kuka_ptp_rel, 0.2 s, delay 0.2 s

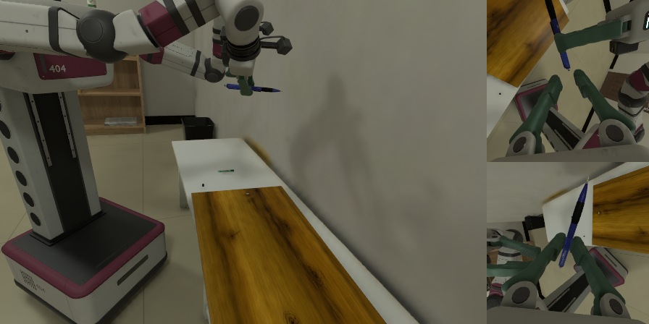R joints 87 -6 41 60 -100 33, 541 135 415, -18 68 -71, 18 -68 -71, 10. L joints 49 46 117 97 -102 -99, 478 166 452, 20 -68 -71, 18 -69 71, 22. Torso joints 484. Camera 798 -448 510, -36 83 -43, 90 43 7

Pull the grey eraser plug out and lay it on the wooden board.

R: PTP_REL {A1 -0.28, A2 -0.10, A3 0.76, A4 -0.13, A5 -0.25, A6 0.40}
R: GRIP(0.5)
L: PTP_REL {A1 -1.12, A2 -5.20, A3 1.05, A4 -4.62, A5 -2.39, A6 0.07}
L: GRIP(14.3)
